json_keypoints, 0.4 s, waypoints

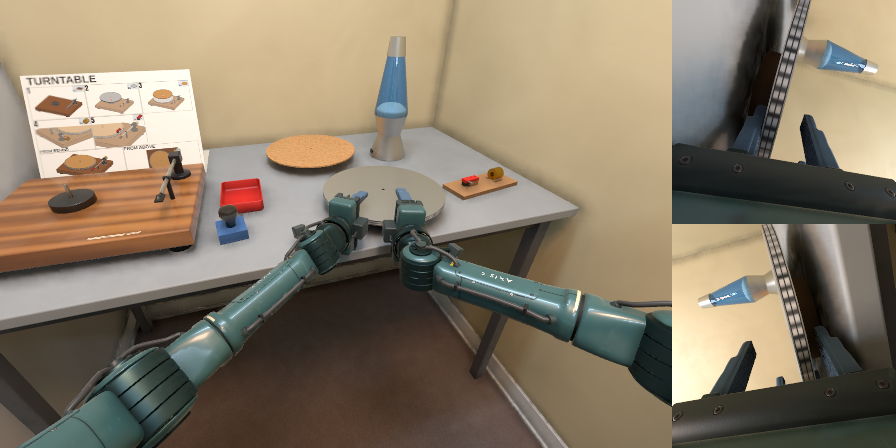R 709 -149 53, 99 -3 -10, -10 3 -99, 70. L 733 -70 49, 89 -44 -9, 9 -2 100, 41. Base. Head -1 34. Camera 119 -2 412, 83 -2 -55, -2 -100 0
{"right": {"points": [589.3, -145.2, 65.1, 713.0, -150.4, 98.1, 704.3, -148.1, 8.5]}, "left": {"points": [626.0, -17.8, 60.6, 736.2, -71.0, 79.7, 730.5, -69.5, 18.9]}, "base": [0.0, 0.0, 0.000], "head": [-0.020, 0.587]}

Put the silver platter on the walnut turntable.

{"right": {"points": [589.2, -145.0, 65.1, 710.3, -149.6, 71.3, 706.9, -148.7, 35.6]}, "left": {"points": [626.0, -17.7, 63.3, 734.3, -70.5, 62.7, 732.4, -70.0, 41.8]}, "base": [0.0, 0.1, 0.000]}
